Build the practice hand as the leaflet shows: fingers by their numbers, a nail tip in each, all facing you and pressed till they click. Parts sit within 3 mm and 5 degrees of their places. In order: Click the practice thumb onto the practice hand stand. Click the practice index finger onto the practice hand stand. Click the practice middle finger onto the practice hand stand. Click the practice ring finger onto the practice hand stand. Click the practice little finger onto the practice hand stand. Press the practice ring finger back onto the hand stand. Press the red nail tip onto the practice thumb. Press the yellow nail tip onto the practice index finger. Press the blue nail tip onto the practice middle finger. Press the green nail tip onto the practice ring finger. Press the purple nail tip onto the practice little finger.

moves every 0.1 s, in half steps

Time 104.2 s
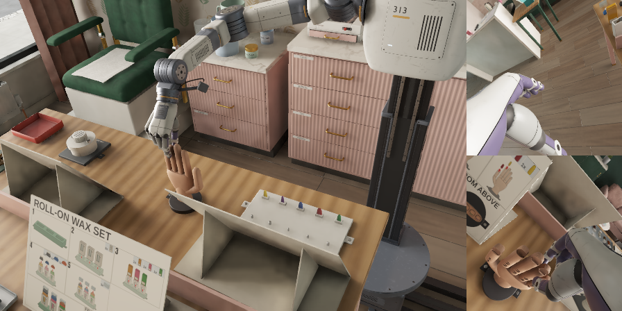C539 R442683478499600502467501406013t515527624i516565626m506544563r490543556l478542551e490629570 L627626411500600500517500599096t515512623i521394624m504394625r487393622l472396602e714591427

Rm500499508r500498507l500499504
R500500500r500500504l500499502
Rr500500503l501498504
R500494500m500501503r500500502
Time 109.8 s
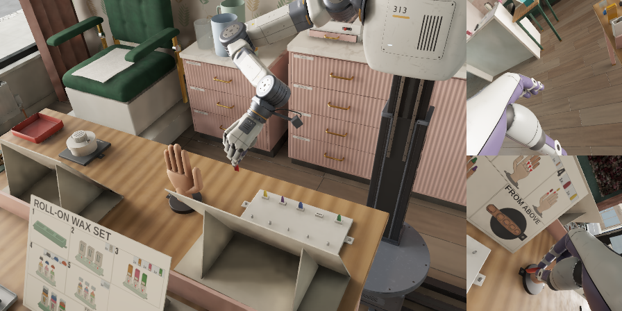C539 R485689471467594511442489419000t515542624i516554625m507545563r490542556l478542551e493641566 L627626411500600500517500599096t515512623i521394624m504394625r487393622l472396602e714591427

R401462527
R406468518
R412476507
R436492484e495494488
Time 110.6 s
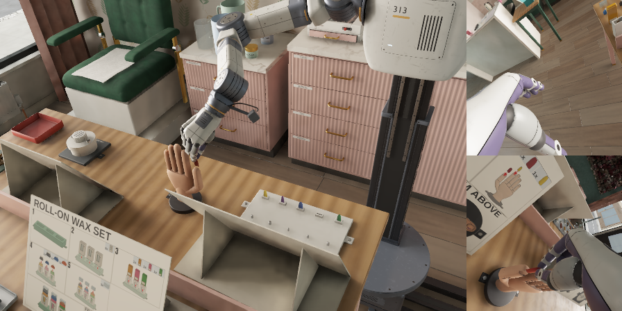C539 R460683470467594511441489420000t515542624i516554625m507545563r490542556l478542551e491634568 L627627410500600500517500599096t515512623i521394624m504394625r487393622l472396602e714591427

hold
hold
hold
R501504503494498504500
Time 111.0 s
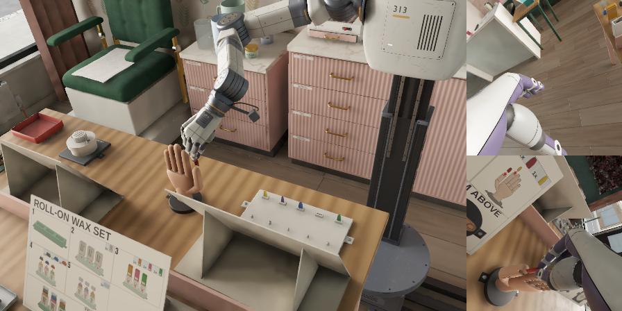C539 R460683470467594511441489420000t515542624i516554625m507545563r490542556l478542551e491634568 L627626411500600500517500599096t515512623i521394624m504394625r487393622l472396602e714591427

R503508505492496506500
R501512504494498504500
R499512502
R499512497
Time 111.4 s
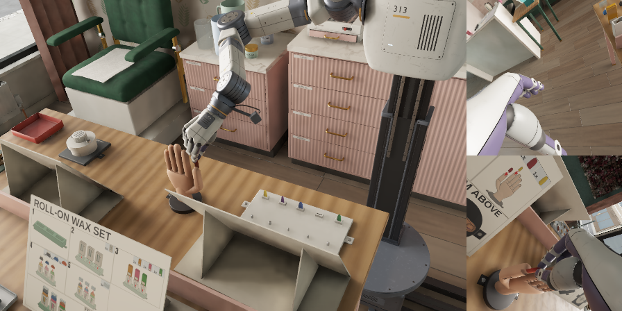C539 R460685470464593507443484419000t515542624i516554625m507545563r490542556l478542551e491634570 L628626411500600500517500599096t515512623i521394624m504394625r487393622l472396602e714591427

R499512496
R499512497
R500510500
R499508502
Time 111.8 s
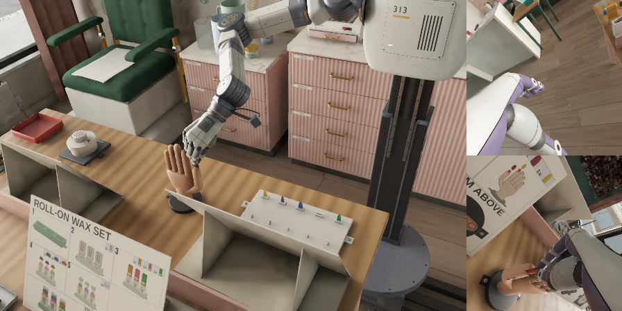C539 R460687470464593507443484419000t515542624i516554625m507545563r490542556l478542551e492635569 L627626410500600500517500599096t515512623i521394624m504394625r487393622l472396602e714591427

R499508502
R500506500
hold
Rt503510496r500501500
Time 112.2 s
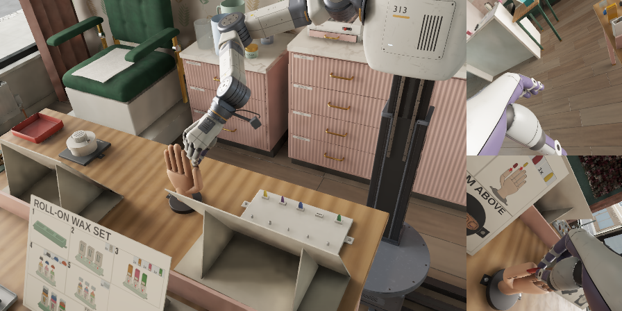C539 R460689470464593507443484420000t514542624i516554625m507545563r490542556l478542551e492636570 L627626411500600500517500599096t515512623i521394624m504394625r487393622l472396602e714591427

hold
R500502500t503512496i502488496
R500506500t503518493i503483493
R500510500i503482493
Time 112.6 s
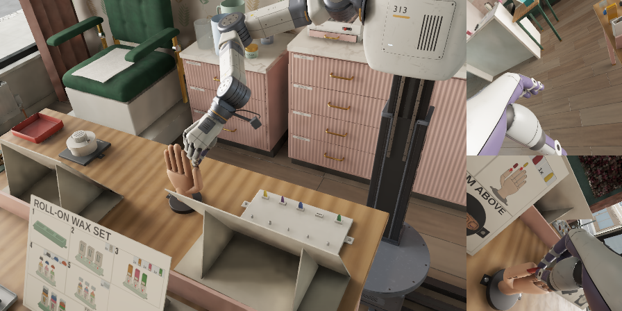C539 R460689470464593507443484420000t515542624i516554626m507545563r490543556l478542551e492636570 L628626411500600500517500599096t515512623i521394624m504394625r487393622l472396602e714591427

R500516500t503518493i503482492
R500520500t504518493
R500524500
R499528497i496481491
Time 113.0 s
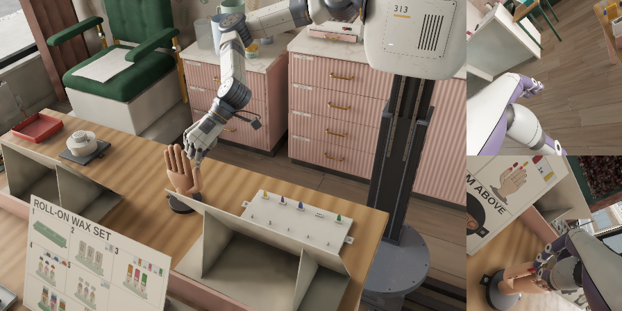C539 R460689470463593506443482420000t515543624i526552625m507545563r490543556l478542551e492636570 L628626411500600500517500599096t515512623i521394624m504394625r487393622l472396602e714590427

R501528498
Rt502517493i495484493
Rt505517493i500482492
hold
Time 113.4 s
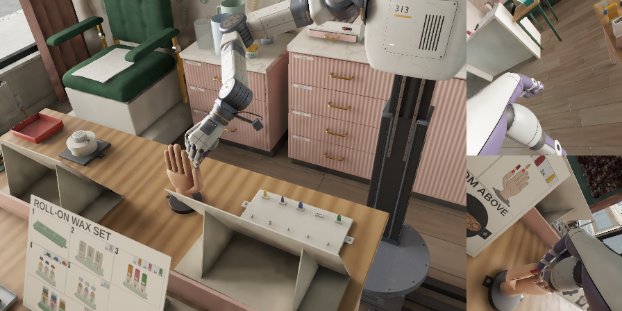C539 R461690470463593506443482420000t511544623i517554626m507545563r490543556l478542551e492637569 L629626411500600500517500599096t515512623i521394624m504394625r487393622l472396602e714591427

hold
hold
R501514498t503516493i498483492
R501502498t502511496i497487495
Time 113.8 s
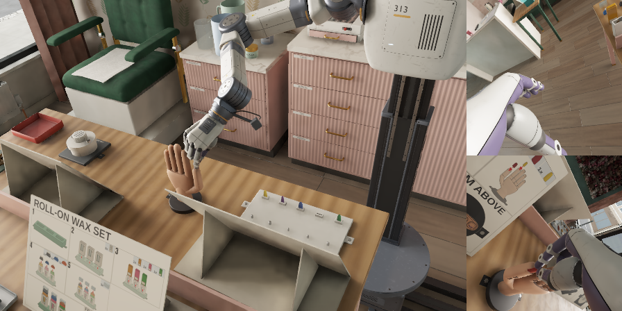C539 R460689470463593506443482420000t514544624i522554626m507545563r490543556l478542551e492636570 L628626411500600500517500599096t515512623i521394624m504394625r487393622l472396602e714591427

R498498499t501504499i499496498
Rt500499500i500501500
Rt501497500i502503500
Rt501495500i502505500
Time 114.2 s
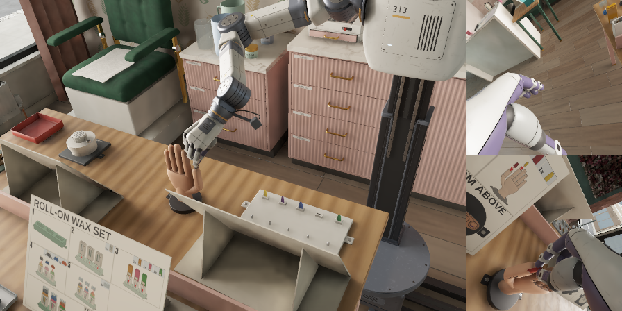C539 R460689470464593507443484420000t513542624i522556626m507545563r490543556l478542551e492636570 L627626411500600500517500599096t515512623i521394624m504394625r487393622l472396602e714591427

Rt501491500i498507500m500499505r500498503l500499501
Ri496505500m500500506r500499503l500498505
Ri496502500m500500506r500498507l500499504
Rt501498500i497499499m499500506r500500504l500499503
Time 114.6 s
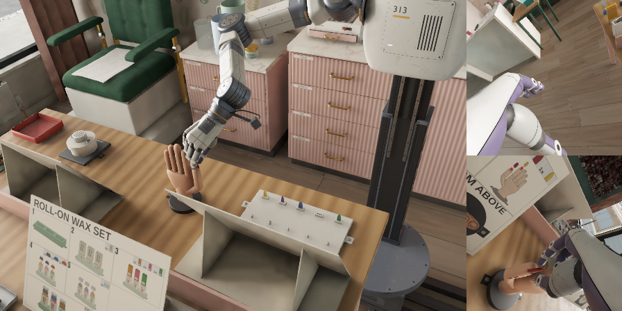C539 R460689470464593507443484419005t514533624i519562626m507544569r490542560l478540555e492636570 L627626411500600500517500599096t515512623i521394624m504394625r487393622l472396602e714591427

Ri498499500m499499505r500500504l500500502
Ri498500500r500500502
Ri499500500m500500502l501500502
Ri499500500r500500502
Rr500500502l500500502
